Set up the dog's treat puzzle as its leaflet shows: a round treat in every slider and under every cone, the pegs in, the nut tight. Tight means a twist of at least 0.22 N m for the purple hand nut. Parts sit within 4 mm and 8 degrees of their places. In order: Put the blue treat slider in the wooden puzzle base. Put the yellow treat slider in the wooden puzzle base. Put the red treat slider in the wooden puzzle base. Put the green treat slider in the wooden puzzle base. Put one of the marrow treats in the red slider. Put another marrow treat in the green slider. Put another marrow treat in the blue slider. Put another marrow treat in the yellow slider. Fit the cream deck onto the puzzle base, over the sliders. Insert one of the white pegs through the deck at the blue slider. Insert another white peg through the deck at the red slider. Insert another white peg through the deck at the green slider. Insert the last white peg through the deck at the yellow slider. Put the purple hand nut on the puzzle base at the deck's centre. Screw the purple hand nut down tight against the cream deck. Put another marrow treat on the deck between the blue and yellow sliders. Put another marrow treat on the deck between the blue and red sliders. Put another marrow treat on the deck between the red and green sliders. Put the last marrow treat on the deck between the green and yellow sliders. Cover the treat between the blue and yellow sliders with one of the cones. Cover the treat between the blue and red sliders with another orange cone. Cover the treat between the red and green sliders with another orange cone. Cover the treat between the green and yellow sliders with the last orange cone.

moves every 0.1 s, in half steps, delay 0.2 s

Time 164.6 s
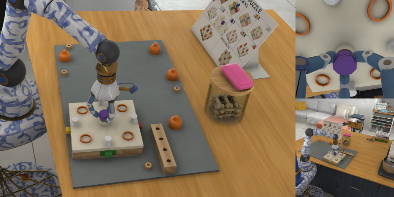C540 R487764540500600499442499418033t500476646i521512646m478512646e418679577

R500500498500614500500
R502500498500606500500
R502500498498566500500
R500500500498526500500
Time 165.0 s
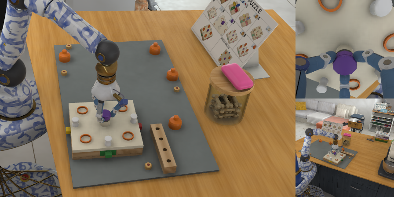C540 R487764540500600500401500487033t500476646i521512646m479512646e419679578

hold
Rt500508496i489495495m511492495
Rt500505498i493497497m507495497
R500498498t500502499i498499499m503498499
Rt500500501i501500500m500501500
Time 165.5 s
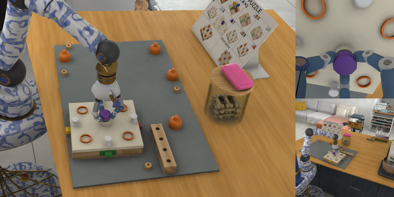C540 R487764540500600499400500508034t500475646i522513646m478512646e419679578

R500498498t500499500i501500500m499501500
Rt500498500i501501500m499501500
Rt500498500i502501500m499501500
R500498500500494500500t500496500i503502500m497501500
R500498500500454500500t500497500m497501499
R500500500500412500500e495498492
R500500500500392500500t500499500m499501500
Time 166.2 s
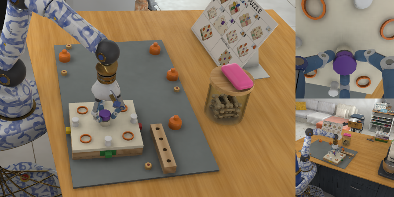C540 R487764539500600499400501506041t500472647i524514646m475514647e419679578

R500500500500390500500i501500500
R500500502500388500500t500499500
R500500500500388500500
R500500500500388500500
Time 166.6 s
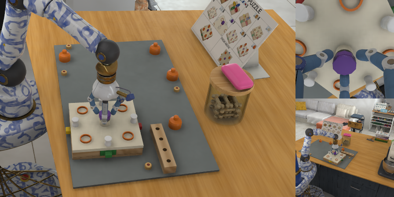C540 R487764539501600499421500439045t500470647i526515646m473515646e418679577

R500500500500388500500
R500500500500388500500
R500498500500390500500
R500498500500388502500
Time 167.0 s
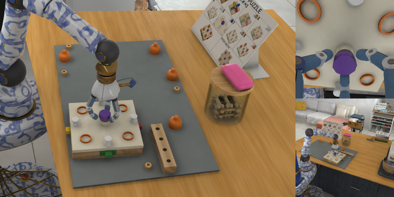C540 R487764540501600499493499400046t500469647i526515646m473515647e417679577

R500500500500388502500
R500500500500390500500
R500500500500390500500
R500500500500388500500
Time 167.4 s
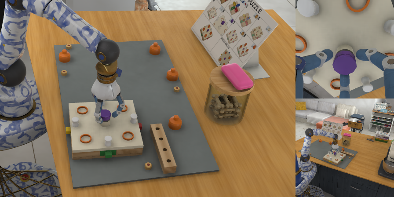C540 R487764540501600499569499427046t500469647i526515646m473515647e417679576

R500500500500388500500
R500500500500388500500
R500500500500388500500
R500500500500390500500
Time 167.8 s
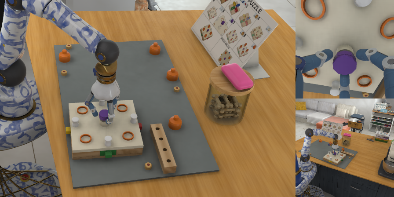C540 R487764540501600499600499501046t500469647i526515646m473515647e417679576

R500498500500388500500
R500498500500388500500
R500500500498388500500
R500500500498388500500
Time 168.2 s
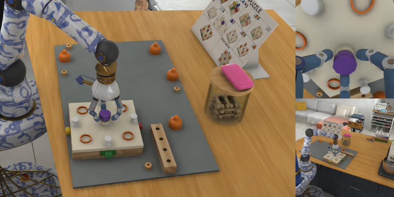C540 R487764540501600500567499574046t500469647i526515646m473515647e417679575

R500500500500396500500
R500500500500434500500
R500500500500476500500
hold
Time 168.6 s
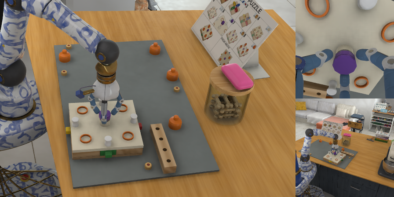C540 R487764540501600500492500600046t500469647i526515646m473515647e417679575

hold
Rt500503500i498499500m502499500
R500502500t500505500i496498500m504498500
Rt500505500m504498500
Rt500505500i496498500m504498500
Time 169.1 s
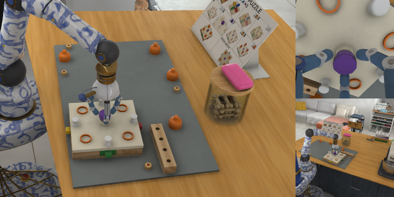C540 R487764540501600500482500598045t500470647i526515646m473515647e417679575

Rt500505500i501500500m504497500
R500500500500508500500t500500499i501500500m504497500
R500500502500546500500t500502499i497498499m502499499
R500500502500588500500t500506498i491495498m507496497
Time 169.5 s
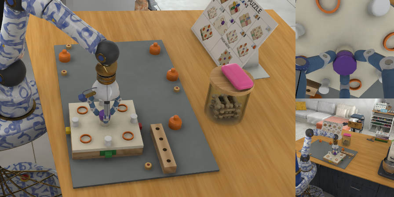C540 R487764540501600500482501598036t500475647i524514647m478513647e417679575

R500500500500608500500t500510496i488493495m509493495
R500500500500614500500t500511496i489494495m510492495
R500498500500614500500t500512496i488493495m511491495
R500498500500614500500t500512496i488492495m511491494
